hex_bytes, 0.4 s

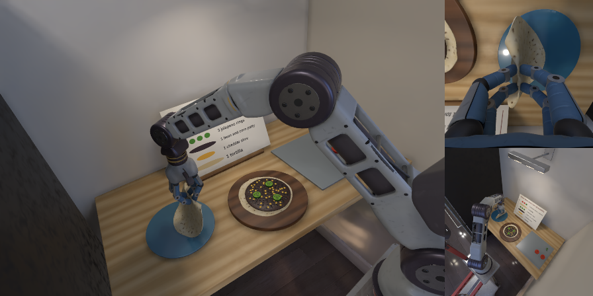R -191 586 594, 0 100 0, -87 0 -49, 1, tips 18 -8 145, 18 8 145, -18 8 145, -18 -9 145. Camera 698, -8 57 82, 99 14 0

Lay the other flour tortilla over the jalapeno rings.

7F97584E9800800800FFF800800800800800800800800800800800800
